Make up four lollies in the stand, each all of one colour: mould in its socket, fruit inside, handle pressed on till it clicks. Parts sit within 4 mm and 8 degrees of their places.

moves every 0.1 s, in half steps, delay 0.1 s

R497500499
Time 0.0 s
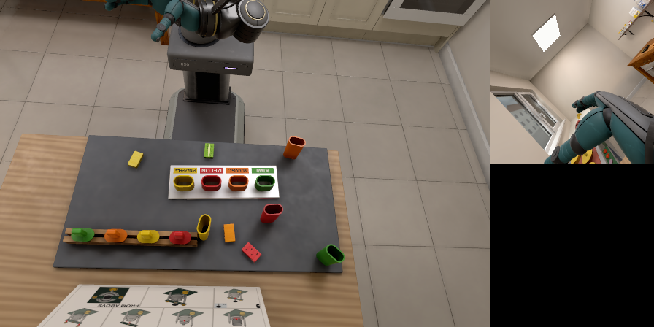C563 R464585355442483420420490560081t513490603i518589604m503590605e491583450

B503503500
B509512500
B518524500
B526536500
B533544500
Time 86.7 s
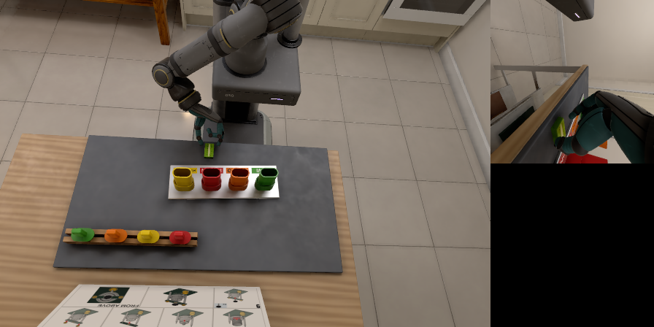C563 R493688358503575434600498502023t513515604i513564605m505537562e525601389

hold
hold
hold
R499504498t500503500i500498500
R499506498501498502500t500505500i500495500
hold
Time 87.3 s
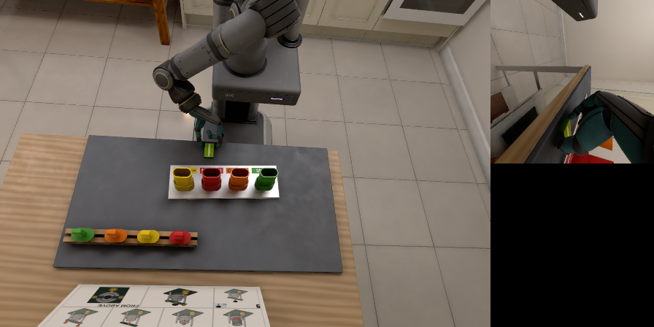C563 R493689358503575434600498502020t513517604i513562605m505537562e525601389

Rt500504500i500495500
R499502498t501504500i500495500
Rt501504500
Rt501504500i500495500
Rt501502500i500497500
Rt502502499i501497499m500500499
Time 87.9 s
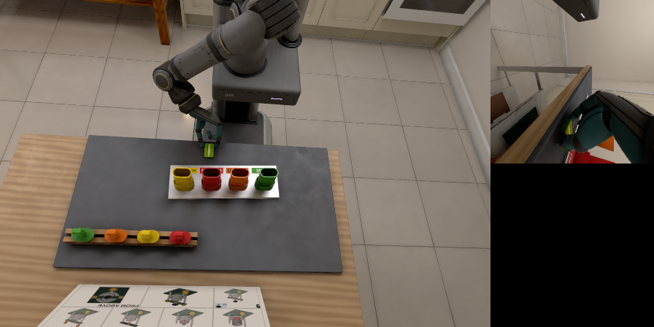C563 R493689358503576435600499502014t511520604i512556605m506537562e525602388

Rm500500498
Rt502504499i501496499
Rt501504500m500500498
hold
R500498500
R501476497502496504500
R504450495503488510500
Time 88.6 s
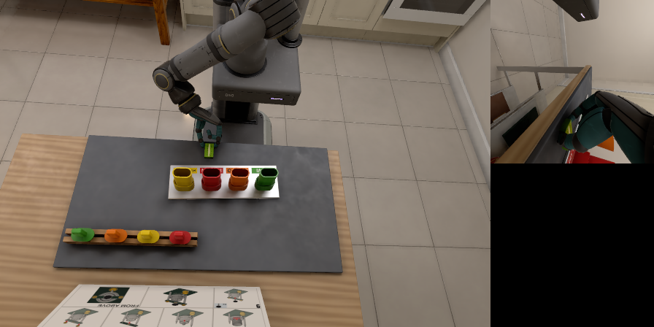C563 R493689358503576435600499502013t512521604i513556605m506537559e525601389

R516428487506472524500e554462552
R529420477511456537500e574468560
R538426470514442547500e586482556
R541436466515434551500e582496546
R541446466513428552500
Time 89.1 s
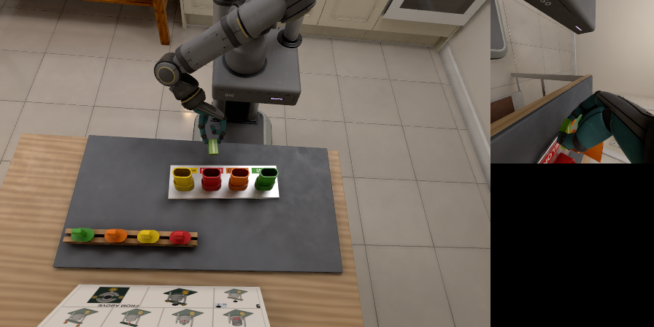C563 R497677355502580440595516525013t512521605i513556605m506537559e537596399

R539454467513426552500
R540458469512424551500
R538462470511424549500
R536464471508422548500
R536466471507422549500
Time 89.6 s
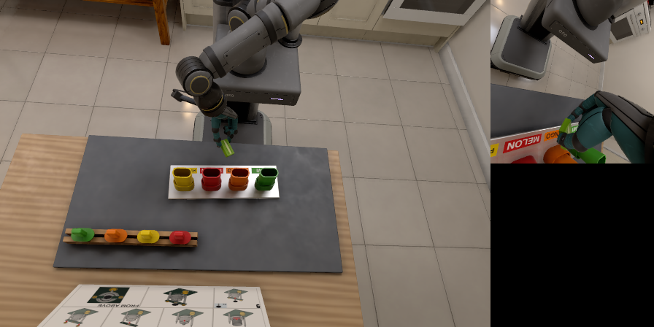C563 R505669350502585448562540567013t512521605i513556605m506537559e549599403

R537468472504420548500e552522524
R536468473501420547500
R536470473500420546500
R536470473497422545500
R536472473494422547500
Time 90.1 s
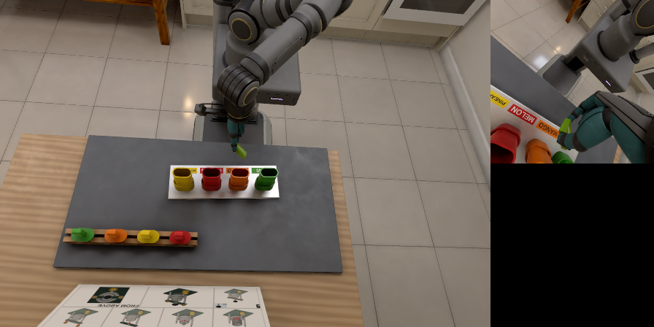C563 R512663345501587450507550587013t512521605i513556605m506537559e558602409

R536472473492422548500
R535474476488422548500
R534472474486424549500
R535474476484426550500
R537474475481426552500
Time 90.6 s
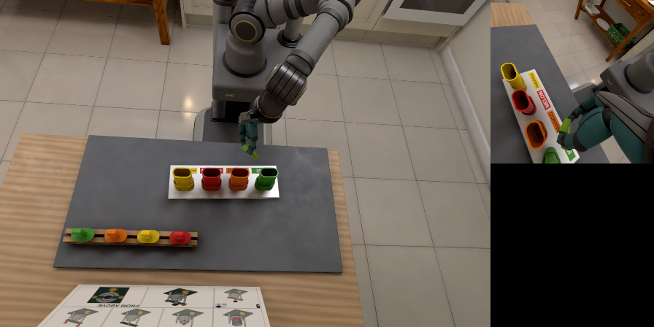C563 R518658340501584445450548572013t512521605i513556605m506537559e566605420

R537476475480428555500
R538476474478430556500
R538478474476432556500
R539480472475434557500
R539488472475438557500
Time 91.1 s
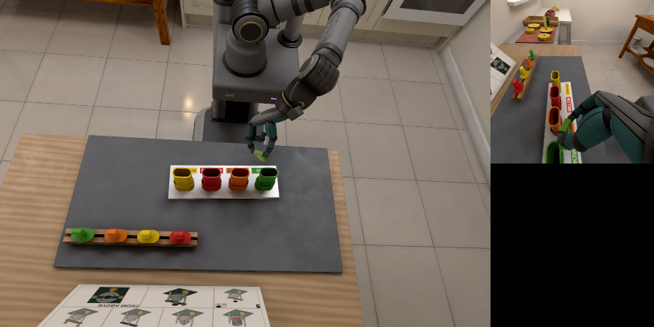C563 R526653334501575434408526529013t512521605i513556605m506537559e573611435

R538498474476444556500
R530516479482456546500
R520530487487468535500
R510528492491480521500
hold
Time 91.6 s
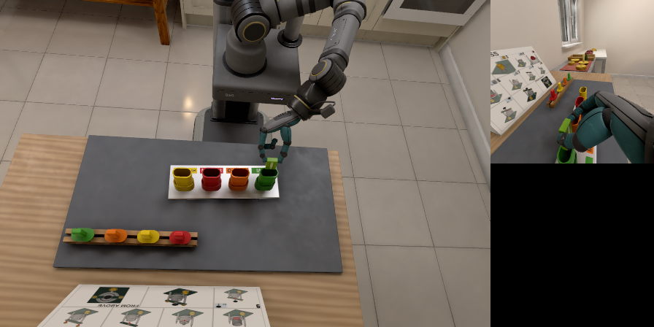C563 R532655330500567425400499499013t512521605i513556605m506537559e578620443

hold
hold
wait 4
R496500497
hold
hold
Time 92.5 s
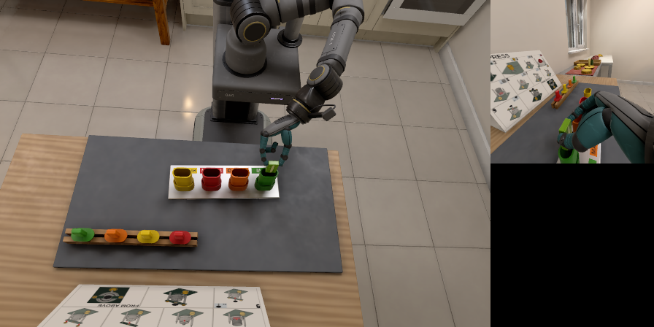C563 R532656330501566425400498497013t512521605i513556605m506537559e578621443

hold
R496508500
R496518500
R494530501
R496538500
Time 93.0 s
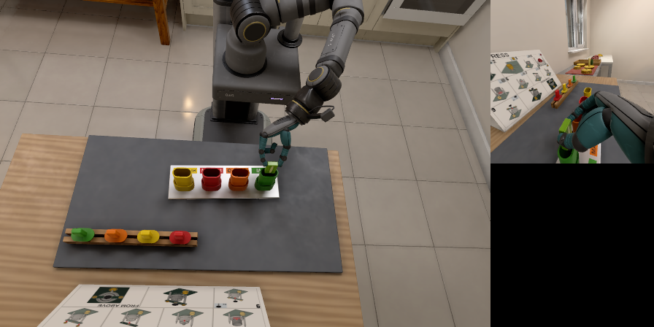C563 R532658330500566425400498497013t512521605i513556605m506537559e578622443

R497540499
R497538499
R497532499
R497524499
R497516499
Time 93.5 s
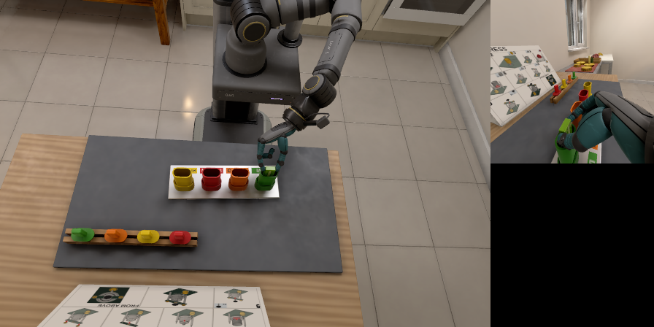C563 R532665330500566425400498497013t512521605i513556605m506537559e579624442

hold
hold
hold
hold
Rt500503500i500497500
Rt500501500i500499500
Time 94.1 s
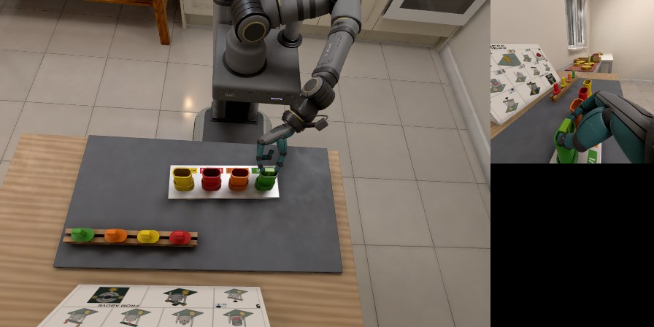C563 R532666330500566425400498497013t512521605i513556605m506537559e579625442

Rt500499500i500501500
Ri500501500
Rt500498500i500502500
Rt500498500
hold
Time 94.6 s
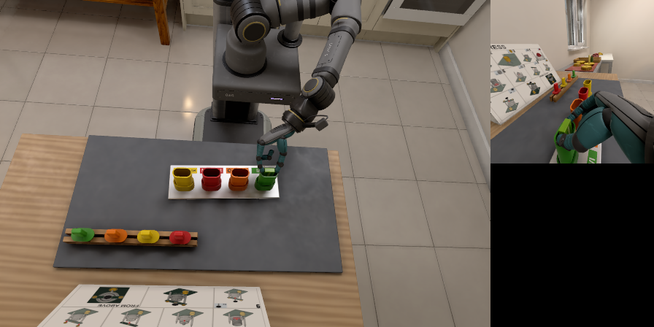C563 R532666330501566425400498497016t512519605i513558606m506537559e579625442

hold
hold
hold
hold
hold
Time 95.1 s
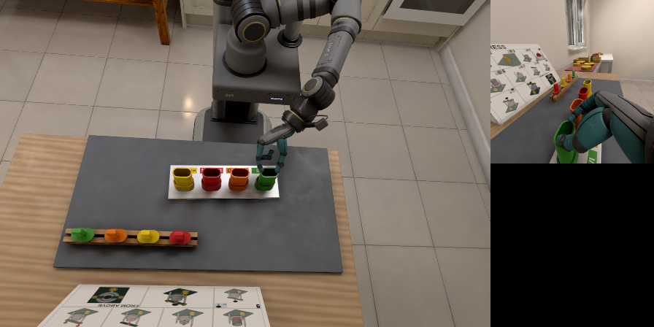C563 R532666330501566425400498497016t512519605i513558606m506537559e579625442

R499484498t500497500i500502500
R499468498
R497452499t500498500
R497446499t501500500i500501500m500500501
R497458499i500501500m500500502
R497474499
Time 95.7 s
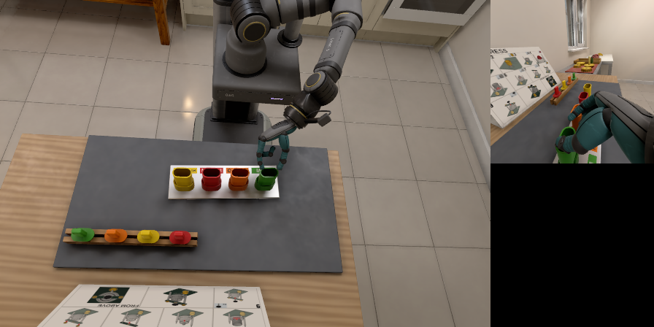C563 R532659330501566425400498497019t512516605i513560606m506537560e578622443

Rt500501500m500500502
hold
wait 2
Rt500499500i500502500m500500501
Rt500494501i501509501m499501510
Rt500484501i503515501m498509527
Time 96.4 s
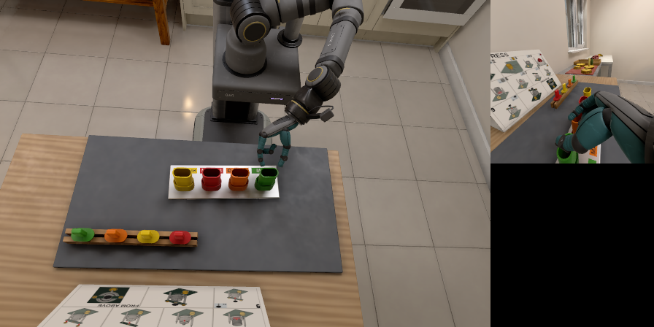C563 R532657330501566425400498497020t513517605i513562606m506536563e578621443

Rt500477499i504523499m499533539
Rt500478498i505519498m500550533
Ri505513498m501539517
Rm502526503
Rm501511499
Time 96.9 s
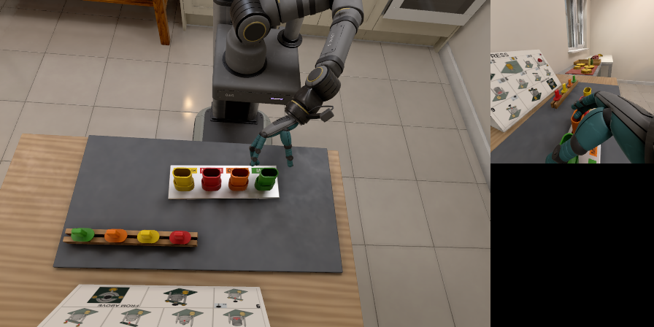C563 R532657330501566425400498497081t512491604i520588605m505583606e578621443

hold
hold
hold
hold
R480500488505496513500t500507501i500497500m500497500
R459502479510492526500t500512501i500492500m500491500
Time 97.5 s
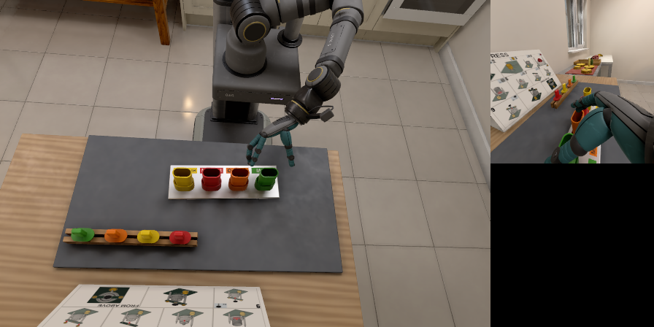C563 R531657330500566425400497497081t513491604i520587605m505589605e578622443

R430504464520486544500t500515501i500489500m500488500
R405508452527482556500t500512500m500488500
R389508445535476563500t500512500i500491499m500488500
R384510443541472566500t500513500i500488500m500488500
R384508443545468564500t500513500i500488500m500488500
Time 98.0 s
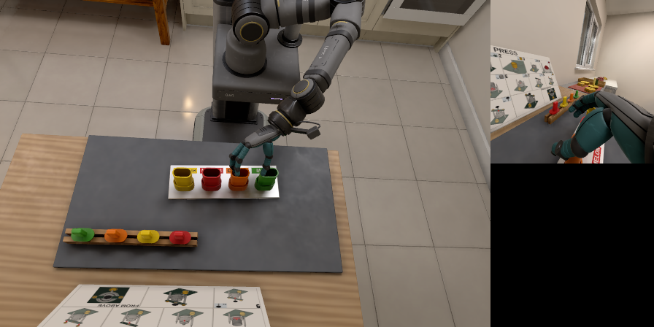C563 R515659322484575436408465482047t513511605i520571605m505571605e578621429

R384510443547464563500t500505500i500488500m500488500
R383510441548462558500t500503500i500495500m500495500
R383512441550458557500t500503500i500495500m500495500
R381510442549458555500t500502500i500499500m500499500
R383512441549456555500t500502500i500499500
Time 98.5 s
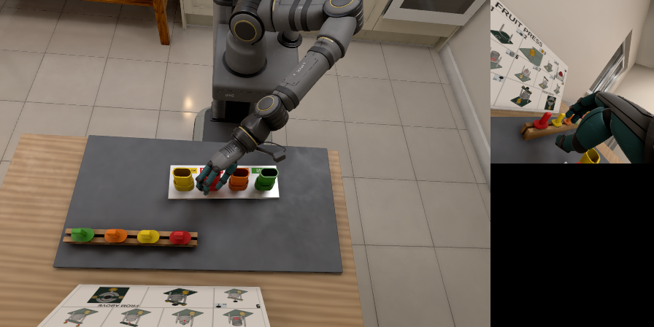C563 R493661312466583456435445448028t513519605i520559605m505560605e568615409

R384512443550456553500
R384514443551456552500t500503500i500498500m500498500
R384514443554458552500t500501500i500499500
R384516443554460552500t500503500i500498500
R384518443558462550500t500499500i501500500
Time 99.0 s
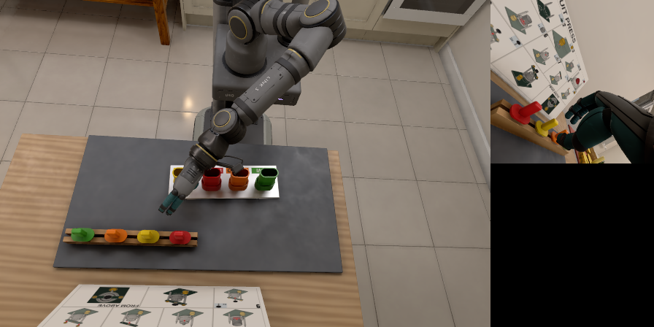C563 R471664301447580472472453416025t513521605i520558605m505558605e550611392

R384524443560466547500t500499500i501500500
R384530443561470544500t500499500i500501500
R387532444559474541500
R402536451552478533500i499500500
R423540460541484525500
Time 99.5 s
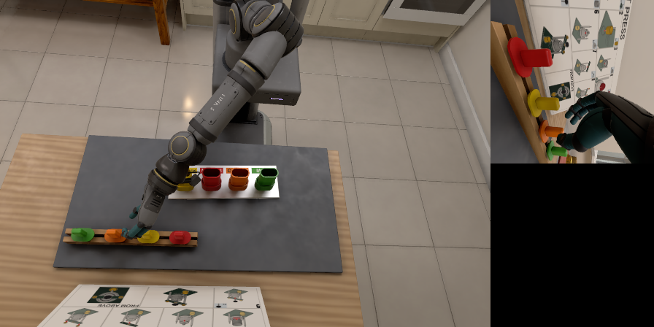C563 R450671292429570490500486401026t513520605i520559605m505558605e521609382

R450542475527490515500
R473544488
R488536495506498503500
hold
hold
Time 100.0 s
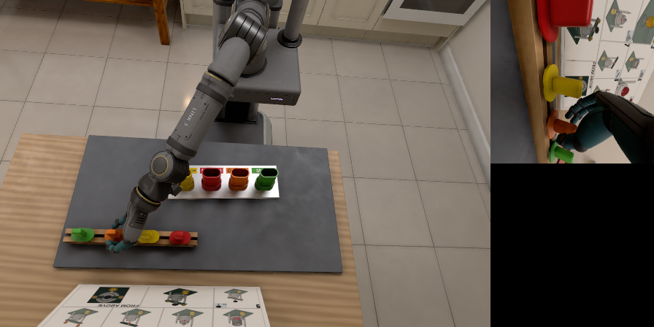C563 R443678289425566496504498400025t513520605i520558605m505558605e510614380

R500504500
hold
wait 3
R501500502
hold
hold
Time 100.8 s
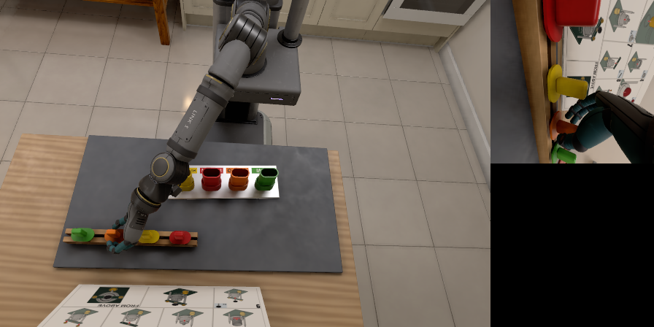C563 R443679289425566496504498400025t513520605i520558605m505558605e510614380

hold
R498500501500498500500t500503500i500498500m500498500
R496500502t500506500i500495500m500495500
R496500502498498501500
Rt500505500i500495500m500495500
Rt500505500i500495500m500495500
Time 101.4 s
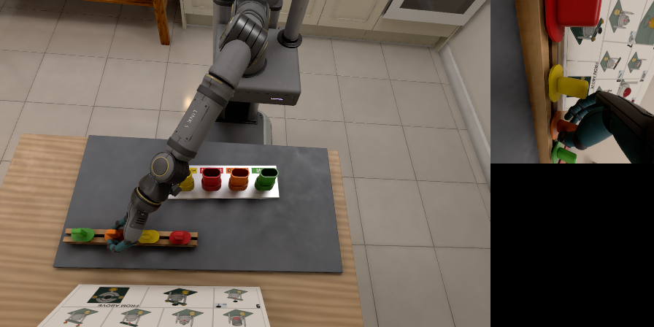C563 R443679289425566495505498400015t513526605i520553605m505553605e511614379

Rt500505500i500495500m500495500
Rt500505500i500495500m500495500
Rt500502499i500499499m500499499
Rt501506498i500498499m500498499
R500496500t501510496i499497498m500497498
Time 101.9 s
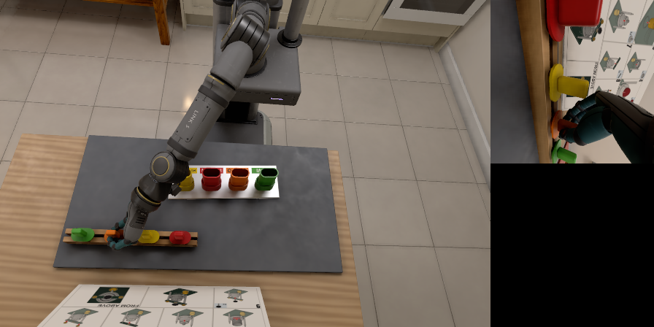C563 R443679289425565494505498400009t513528605i520550605m505550606e511614379

R500478500
R501454502i499495499m500496498
R502422504t501508498
R513396507
R537386521
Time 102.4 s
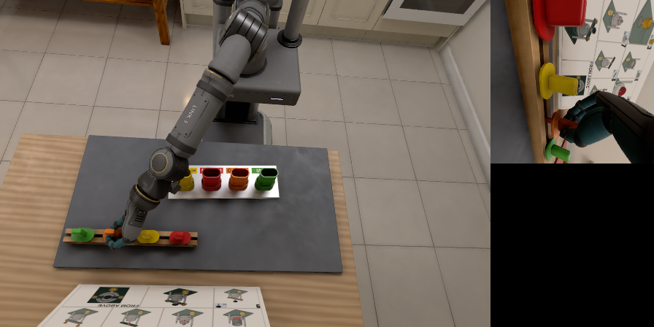C563 R443672289425565494505498400008t513529604i520550606m506550605e508609383

R568390536
R597408551502500499500
R619428562e560422579
R629448568
R635462571
